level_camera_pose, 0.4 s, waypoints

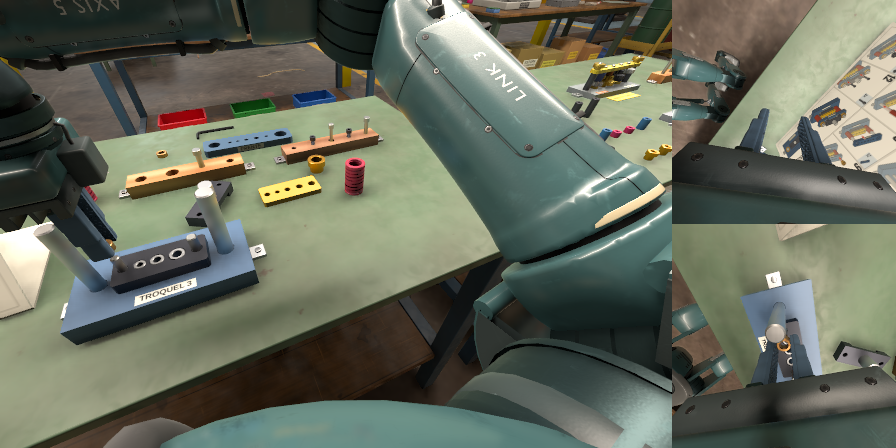R -268 236 224, 1 100 0, -41 0 91, 18. L -496 144 32, 0 100 0, -79 0 61, 40. Base. Head -32 43. Camera 333, 0 68 73, 100 0 0
R433559306501600500459500591018 L376536258500600500421500561040 B500500500 E500500

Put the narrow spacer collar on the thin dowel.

R433561306501600500459500591009
